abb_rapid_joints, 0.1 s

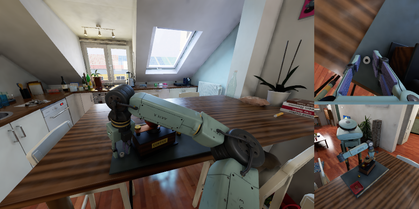R joints 30 109 -57 115 -65 99 36, 552 244 30, 12 19 -97, 86 -52 0, 34. Torso joints 600. Base. Head 13 19. Camera 247 21 352, 92 21 -32, 22 -97 0
MoveAbsJ [29.6,109.2,-57.5,114.7,-65.4,98.5,35.6], vmax, fine, tool0;
g_MoveTo 33.6;
Set_torso [599.9];
Set_base [0.0,0.0,0.0];
Set_head [12.9,19.0];

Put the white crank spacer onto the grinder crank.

MoveAbsJ [29.7,109.2,-57.5,114.8,-65.4,98.4,35.6], vmax, fine, tool0;
g_MoveTo 15.7;
Set_base [0.0,0.1,0.0];
